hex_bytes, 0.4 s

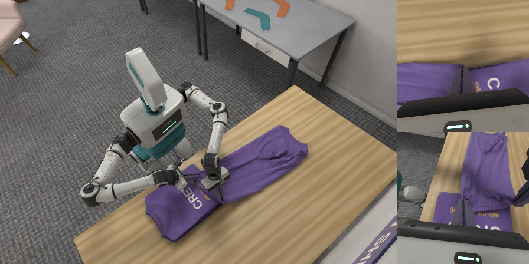R -124 1222 574, 51 78 37, 59 0 -81, 4. L 8 1219 450, 14 94 -31, -81 -7 -58, 4. Base. Camera 2097, -7 82 57, 100 8 0

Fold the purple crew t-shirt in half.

8D38068AF8597FD78FFD47E56757DD83881A761FBB80080073F
